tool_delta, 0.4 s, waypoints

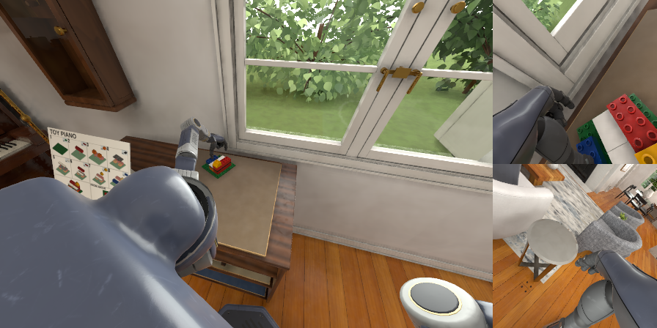R 526 358 -173, 2 100 1, 2 1 -100, 96, tips 15 -12 123, 21 106 124, 4 106 125, -13 107 122, -28 104 102. L -148 580 715, 2 100 0, -67 2 -75, 56, tips 13 3 124, 15 -94 125, 6 -44 74, -10 -41 65, -21 -39 60. Base. Head 48 43. Camera 1411, 0 68 73, 100 0 0

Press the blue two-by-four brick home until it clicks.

R500499500500500500500 L506503530503503499486t504494501i500500500m500500500r500500500l500500500 B500500500 E499500
